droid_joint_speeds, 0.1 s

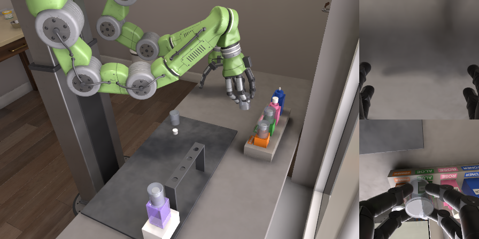R joints -26 9 56 64 106 148 61, 573 -19 912, 33 -8 -94, 22 98 -1, 15, tips 19 -15 145, 18 16 146, -18 14 145, -18 -14 145. L joints 12 -33 78 68 128 151 -61, 430 228 801, 3 -17 -99, 99 16 0, 126, tips 18 74 147, 18 -74 147, -18 -74 147, -18 74 147. Torso joints 606. Base. Camera 687 -863 1453, -31 74 -59, 94 34 -6

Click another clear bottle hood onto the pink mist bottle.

[-0.08, 1.13, -0.78, -0.56, 0.32, -0.42, 0.45, 1.00, 0.000, 0.000, 0.000, 0.000, 0.000, 0.000, 0.000, 0.000, 0.000, 0.000, 0.000, 0.000, 0.00, 0.00, 0.00, 0.00, 0.00, 0.00, 0.00, 0.00, 0.000, 0.000, 0.000, 0.000, 0.000, 0.000, 0.000, 0.000, 0.000, 0.000, 0.000, 0.000, 0.000, 0.000, 0.000, 0.00]
